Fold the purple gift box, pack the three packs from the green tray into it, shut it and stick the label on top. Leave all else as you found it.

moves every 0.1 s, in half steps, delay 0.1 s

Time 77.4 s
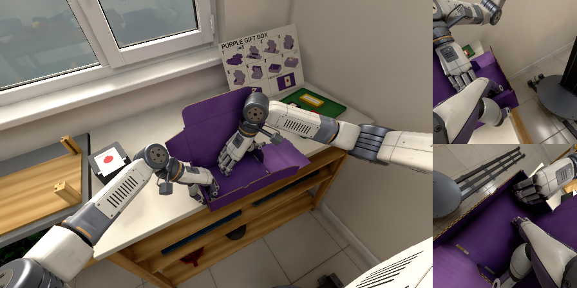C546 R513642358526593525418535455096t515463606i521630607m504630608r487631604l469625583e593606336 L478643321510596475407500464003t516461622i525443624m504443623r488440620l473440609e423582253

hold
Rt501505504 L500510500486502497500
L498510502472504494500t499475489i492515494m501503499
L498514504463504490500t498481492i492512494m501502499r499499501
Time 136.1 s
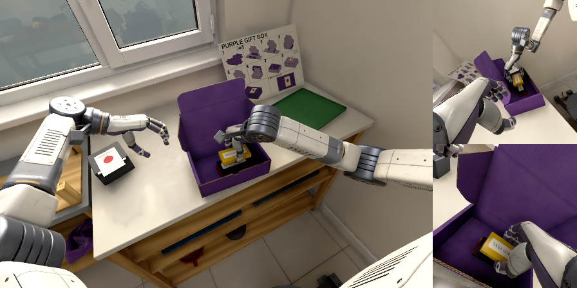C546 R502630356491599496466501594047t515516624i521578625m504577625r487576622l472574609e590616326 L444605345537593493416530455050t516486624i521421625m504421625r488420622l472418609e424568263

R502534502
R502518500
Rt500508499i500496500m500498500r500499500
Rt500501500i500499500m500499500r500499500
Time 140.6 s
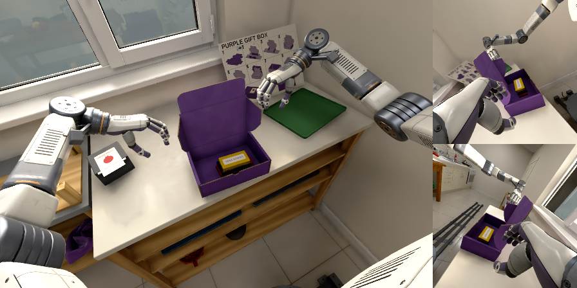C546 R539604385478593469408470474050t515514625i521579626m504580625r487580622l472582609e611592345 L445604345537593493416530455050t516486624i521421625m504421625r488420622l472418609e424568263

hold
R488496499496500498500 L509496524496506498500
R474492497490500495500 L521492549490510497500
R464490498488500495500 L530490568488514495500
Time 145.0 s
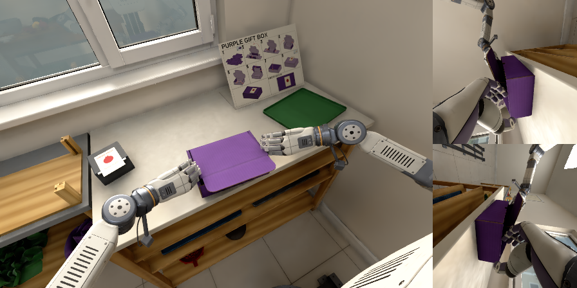C546 R535628362444552565419484443050t515514625i520579626m504579625r487580622l472582609e643620298 L462629336502551586402517493050t516486624i520421625m504420625r488420622l472418609e421592217

R541468518482510497500t500485500i501518499m500517500r500515500l501510499 L440496509476496493500i501498500
R525438511478522499500t500477499i501520499m500524500r500520500l500517495 L432498542467494492500i501504500
R506416506476530499500i500514500r500516499 L436504574459492492500i500505500
R500412508476532501500m499509500r500510499l500509496e484500527 L443510583457492492500m499500500
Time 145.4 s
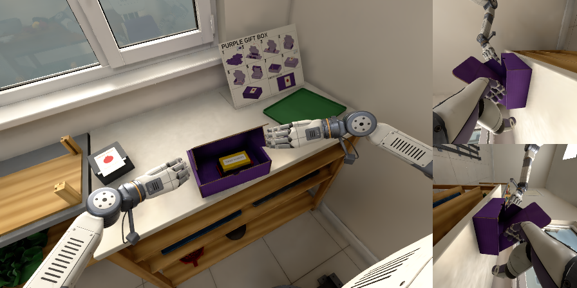C546 R541623364449559563415479451080t515501625i521599625m505594626r487593622l472593608e648616300 L452628338503562578402519489052t516486624i521416625m505421625r488420622l472418609e418587221

R497414510476532501500e466506534 L455514589457492492500i500502500
R490412509476532501500i500499500r500503500l499505497e448510545 L463516592459492492500
R481416511476532501500 L473520594460492494500
R471420512476532501500 L481522593462492494500
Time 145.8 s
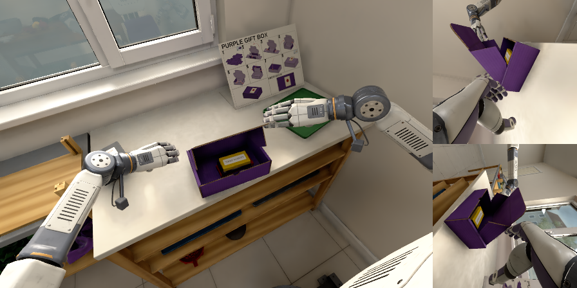C546 R541606366462569562407473474096t515491624i521602625m504603626r487603622l472601604e642616307 L443632355504582558404520478050t516486624i521420625m504421625r488420622l472418609e421585245

R459426516476530501500 L511520582460492494500
R453430519476530501500 L546518565460492494500
R449432519476532501500 L575516548464492494500e561478591
R449432517476532501500 L586516537472494496500e554484569
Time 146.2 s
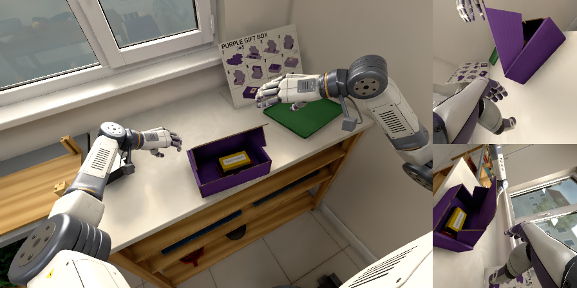C546 R534591369475578557405470499095t515491624i521599626m504603626r487604622l473599605e625615322 L445636370506594533406516469050t516486624i521420625m504421625r488420622l472418609e434581272

R445438515476532501500 L592512527482496497500
R441444513476532501500 L591510521
R434454510476532501500 L571508512
R430466504476532501500 L536504506
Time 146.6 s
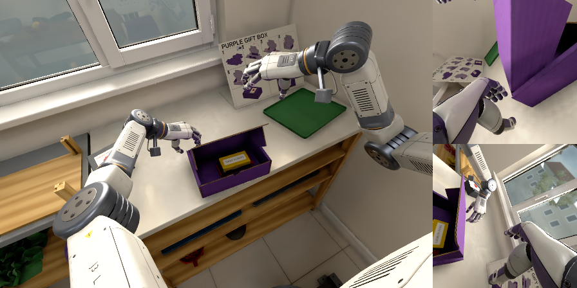C546 R524579372485587547408471525095t515491624i521599626m504603626r487604622l473599605e604607336 L462639376507598519408514464050t516486624i521420625m504421625r488420622l472418609e442580282

R430484500476532501500
R428498496478532501500
R427508492478532501500e436466510
R429512492478530501500e455456517
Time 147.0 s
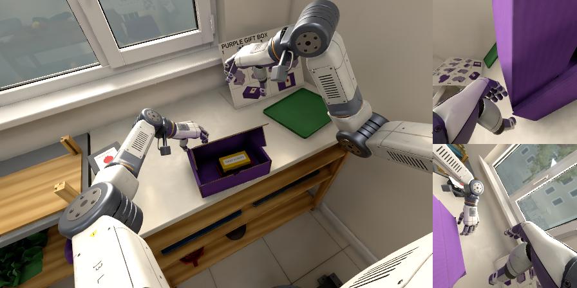C546 R511575372494594534416476549095t515491624i521599626m504603626r487604622l473599605e585600340 L467639376507598520408514464050t516486624i521420625m504421625r488420622l472418609e443581282

R431514492476532501500e463448520
R433516492476532501500e461448516
R433516490476532503500e461448512
R435518488476530503500e458448508
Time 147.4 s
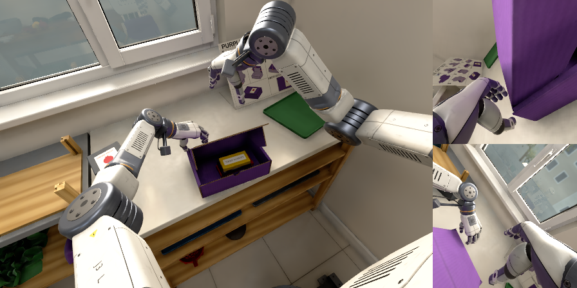C546 R499578370499598522427484567095t515491624i521599626m504603626r487604622l473599605e576590343 L467639376507598520408514464050t516486624i521420625m504421625r488420622l472418609e443581282

R435518486476530501500e456448505
R437518488476532501500e454448501
R453512491482524501500e466460500
R478506495
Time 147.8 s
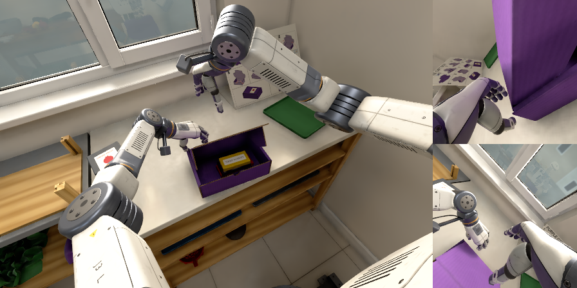C546 R484582367501600503446498584095t515491624i521599626m504603626r487604622l473599605e567580344 L467639376507598520408514464050t516486624i521420625m504421625r488420622l472418609e443581282

hold
hold
hold
hold
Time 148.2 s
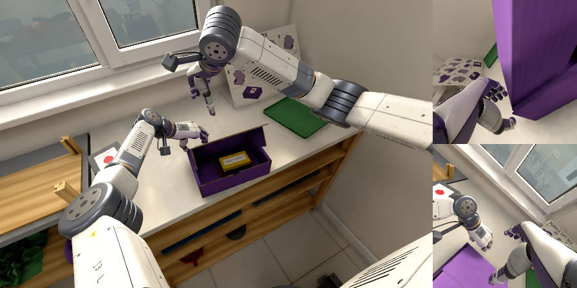C546 R482583366500600499450501587095t515491624i521599626m504603626r487604622l473599605e565577344 L467639376507598520408514464050t516486624i521420625m504421625r488420622l472418609e443581282

hold
L498500500
hold
hold
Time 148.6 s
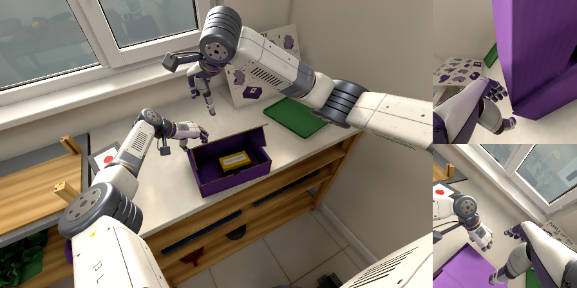C546 R482583366500600500450501587095t515491624i521599626m504603626r487604622l473600605e565577344 L467639376507598520408514464050t516486624i521420625m504421625r488420622l472418609e443581282

hold
R508518471e518504507 L503500490
R519536445e535506512 L505498482
R526548426500502500500e543504516 L507498476
R526548424e539498516 L509498477
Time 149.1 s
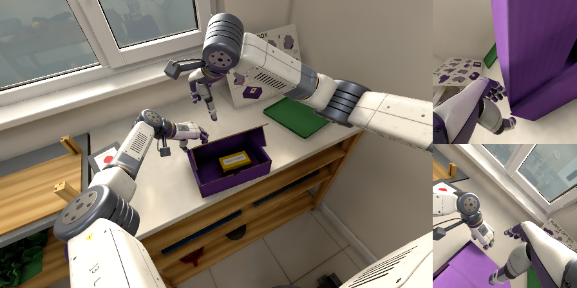C546 R482585363500600500450500587095t515491624i521599626m504603626r487604622l472600605e568578346 L467639375507598520408514464050t516486624i521420625m504421625r488420622l472418609e441581280

R524556431500500502500e537504512 L507502486498500500500
R523562439502500502500e528522502 L502502494
R523574443506500504500e526542493
R521582445508500506500
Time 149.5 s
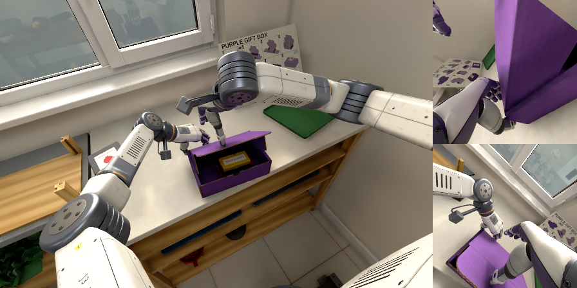C546 R488597348499600501451498587095t515491624i521599626m504603626r487604622l472600605e575579348 L468639372507598519408513464050t516486624i521420625m504421625r488420622l472418609e438581277

R519588451512500507500
R516588457517500509500
R512582467519500509500t500499500
R509574477519500511500
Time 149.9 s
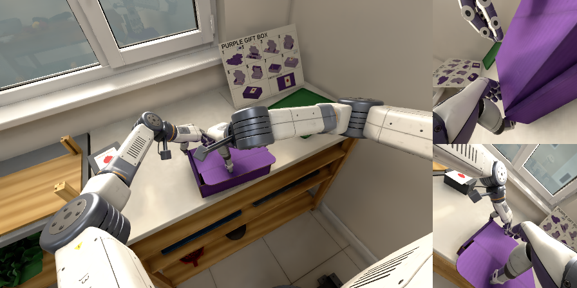C546 R491613338494599510451489587095t515491624i521599626m504603626r487604622l472600604e580590344 L468639372507598519408513464050t516486624i521420625m504421625r488420622l472418609e438581277

R507556486521500513500t500498499e521528489
R505542490525500515500
R504528494529500516500t500499499
R504526498531500516500
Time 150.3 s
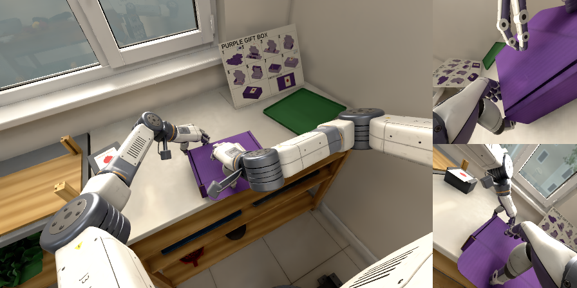C546 R492625335486596524453472584096t515490623i521599626m504603626r487604622l472600604e584597342 L468639372507598519408513464050t516486624i521420625m504421625r488420622l472418609e438581277

R502520504533500518500t500503501
R501516510533500518500t501506501e510510495
R499512512525500515500
R499510510t501503501i501507498m500503500r500503500l500504498
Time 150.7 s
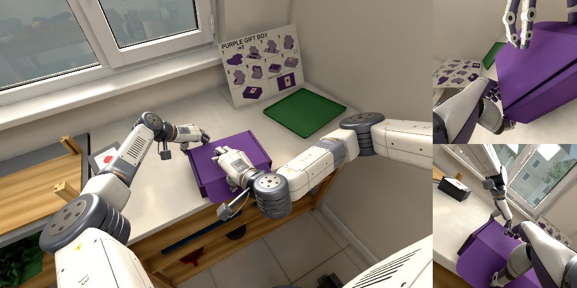C546 R493627335475587543457450576096t515489623i521599626m504603626r487604622l472601604e586600340 L468639371507598519408513464050t516486624i521420625m504421625r488420622l472418609e438581277

R502500494496502496500t501501500
R507490478481504489500 Lt499500500
R510480469473504486500i500502499 Li500501500
R510472471471504484500
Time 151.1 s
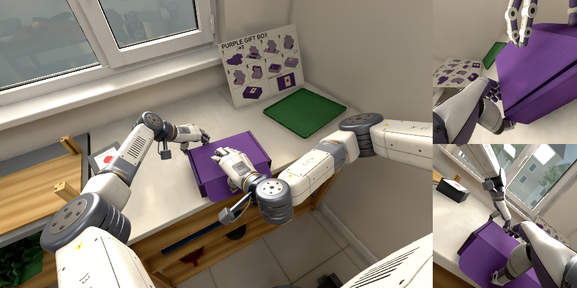C546 R493627334476587542458451576096t515492623i521605624m504606626r487607622l472604602e586601340 L468639372507598519408513464050t515486624i521420625m504421625r488420622l472418609e438581277

R507460482471504484500e474486503
R502452494471504484500e472478508
R498448502471504484500e472476508
R498450508471504484500t500497500e472476508
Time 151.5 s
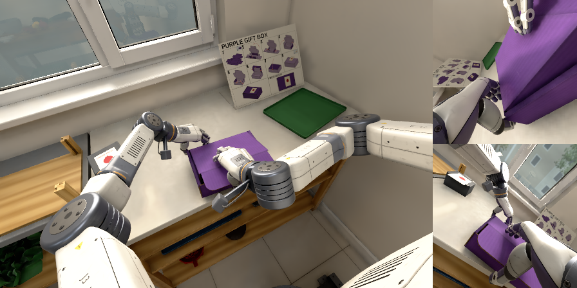C546 R495620329487596524456472585096t516492623i521606624m504606626r487607622l472604602e582599340 L468639372507598519408513464050t515486624i521421625m504421625r488420622l472418609e438581277

R495452516471504484500t499496500e475464515
R495456522471504486500e481452521
R495470518481502491500e489462517
hold
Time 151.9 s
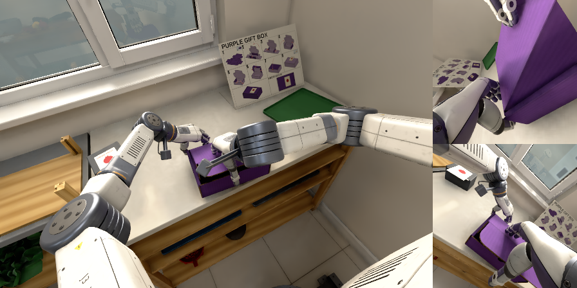C546 R495612331496600507456492590096t515488623i521606624m504606626r487607622l472604602e577592343 L468639372507598519408513464050t515486624i521421625m504421625r488420622l472418609e438581277

hold
R500500500500500500500
Li501500500
hold
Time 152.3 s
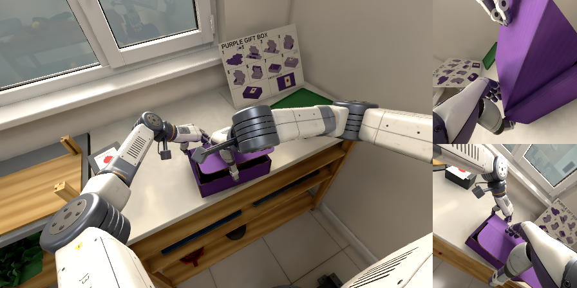C546 R495610332499600501456499590096t515488623i521606624m504606626r487607622l472604602e576590344 L468639372507598519408513464050t515486624i521421625m504421625r488420622l472418609e438581277

R497502510494502496500e500490504 Li501499500
R490502529481502491500e499472512
R486502537481502491500e501464516
R490504529494500496500e505472514
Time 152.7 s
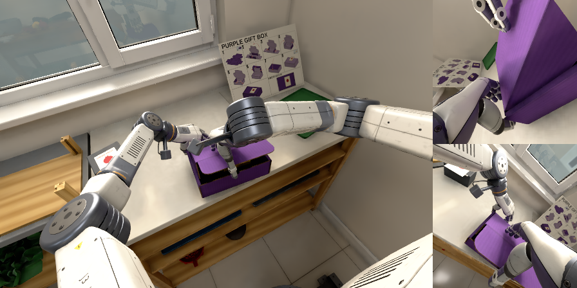C546 R494610335503600494457507590096t515488623i521606624m504606626r487607622l472604602e576588344 L468639372507598519408513464050t515486624i522421625m504421625r488420622l472418609e438581277

R495510516510500505500e511478511 Li499500501
R499518512523500511500e517484511
R499520510527500514500t500506502i500501500r500495500l500497502
R498522508527500512500t500512504i500499500m500498500 Li501501500
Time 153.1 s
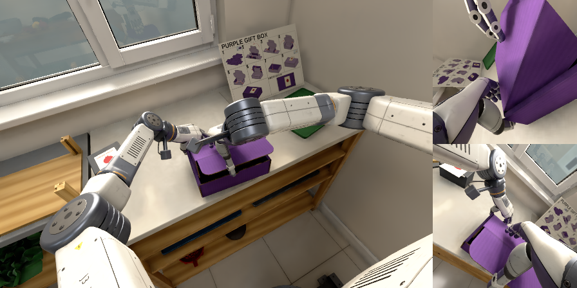C546 R492611338501600499457502590096t515482621i521606624m504606626r487607622l472604602e578583347 L468639372507598519408513463051t515486624i520420626m504421625r488420622l472418609e438581277

R498520508525500513500t500514504i500498500 Lt501500501
R498520508525500513500
R499522512525502513500t500512504i500499500 Li502501499
R497524516529502514500
